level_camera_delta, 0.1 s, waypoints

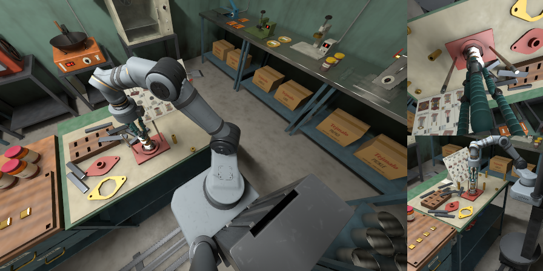R -321 572 395, 0 100 0, -51 0 -86, 35. Base. Camera 746, 0 83 55, 100 0 0

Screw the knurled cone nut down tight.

R501499500500500500515 B500500500
